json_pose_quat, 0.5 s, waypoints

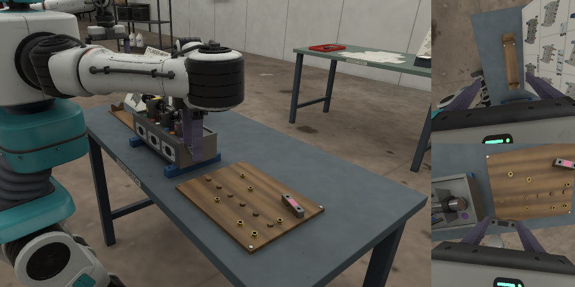R 331 -280 117, 0 0 -100, -42 -91 0, 79. L 443 324 215, 0 0 -100, 99 -15 0, 128. Base. Camera -178 -865 504, 65 63 -43, 70 -71 1
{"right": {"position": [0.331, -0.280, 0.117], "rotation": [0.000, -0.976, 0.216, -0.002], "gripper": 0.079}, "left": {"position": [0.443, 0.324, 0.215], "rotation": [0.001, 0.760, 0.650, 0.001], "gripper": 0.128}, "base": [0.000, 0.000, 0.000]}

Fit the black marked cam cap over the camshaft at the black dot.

{"right": {"position": [0.364, -0.210, 0.208], "rotation": [-0.003, -0.879, 0.476, -0.001], "gripper": 0.069}, "left": {"rotation": [0.001, 0.760, 0.650, 0.000]}}
